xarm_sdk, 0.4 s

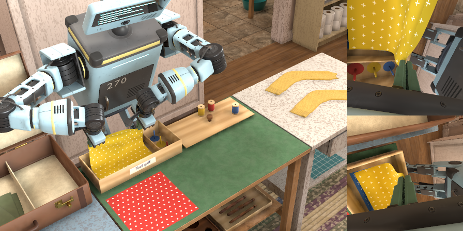R 286 -277 943, -45 0 -89, -89 -1 45, 2. L 284 -58 917, -46 1 -89, -89 1 46, 2. Base. Camera 1588 -725 2047, -68 43 -60, 57 82 -5
right.set_servo_cartesian([285.5, -277.0, 943.0, 153.1, 0.2, -89.4])
right.set_gripper_position(14)
left.set_servo_cartesian([284.0, -58.3, 917.0, 152.9, 0.5, -90.6])
left.set_gripper_position(13)
base.move(0.0, 0.0, 0.0)

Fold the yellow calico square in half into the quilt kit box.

right.set_servo_cartesian([290.3, -277.9, 938.7, 153.9, 0.1, -89.4])
right.set_gripper_position(6)
left.set_servo_cartesian([288.7, -58.8, 915.5, 153.6, 0.4, -90.6])
left.set_gripper_position(0)
